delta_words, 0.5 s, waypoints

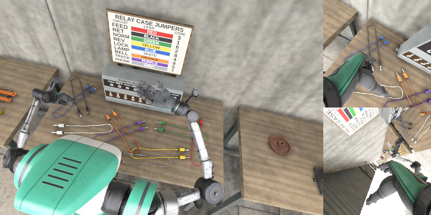R 15 617 570, -67 -74 11, -60 62 50, 96, tips 15 -12 123, 21 106 124, 4 106 125, -13 107 122, -28 104 102. L -418 1037 755, 74 67 -1, 43 -48 -76, 72, tips 15 12 123, 16 -105 124, 6 -44 74, -10 -40 66, -22 -39 60. Base. Camera 2055, 8 80 59, 99 -11 0

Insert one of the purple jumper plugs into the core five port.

R right 187 down 61 away 91 tipnear 56 ccw 8 tipleft 78t500500500r500500500l500500500 L right 0 close 1t500500500i500500500m500500501r500500500l500500500
